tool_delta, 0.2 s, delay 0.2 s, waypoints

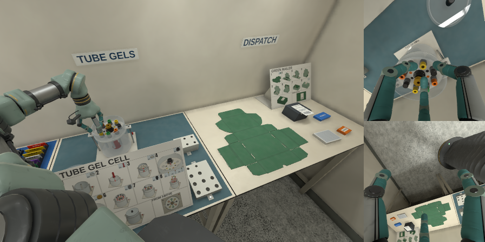R 541 204 -95, 0 100 0, -84 0 54, 142, tips 0 -82 147, 71 41 147, -71 41 147. L -405 489 523, 0 100 0, -95 0 -32, 36, tips 0 29 147, 21 -13 146, -21 -13 146. Base. Head 33 40. Camera 1550, 0 65 76, 100 0 0

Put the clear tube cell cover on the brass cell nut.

R500499500500500500500 L552579500499500500505t500500500i503498500m497499500 B501499500
